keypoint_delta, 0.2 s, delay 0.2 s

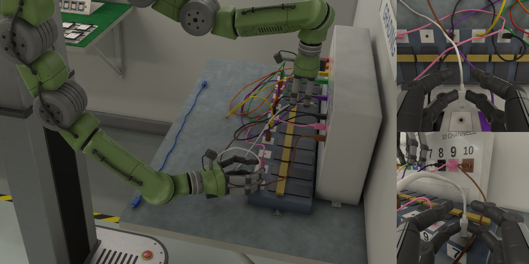R 164 741 939, 97 -1 26, 26 -6 -96, 23, tips 19 -20 146, 18 19 147, -18 12 145, -18 -10 145. L 302 649 1150, -1 100 0, 27 0 96, 22, tips 19 19 146, 18 -19 146, -18 -12 146, -18 10 145. Base. Camera 816, 1 55 83, 100 -2 0

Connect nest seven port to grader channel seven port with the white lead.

R499510501500504504502505495t500500500i500500499m500450457r500549456 L501500500501501504499501495t500500500i500500500m500551455r500450455 B500500500
